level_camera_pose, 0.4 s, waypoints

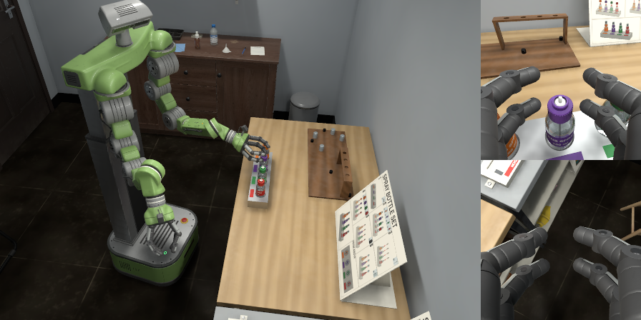R -222 1053 788, 19 82 -54, -94 -1 -35, 25, tips 18 -20 147, 18 20 147, -18 21 147, -18 -21 146. L 127 1113 1366, 90 29 -32, -34 1 -94, 41, tips 18 29 147, 18 -28 146, -18 -29 147, -18 29 146. Base. Camera 1254, 1 65 76, 100 -2 0
R444763447519582446406499465025t500500500i500500500m500500500r500500500 L532778591590529468466501406041t500500500i500500500m500500500r500500500 B500500500

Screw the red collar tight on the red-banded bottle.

L532774591590530468465506407048t500505500i500495500m500496500r500504500
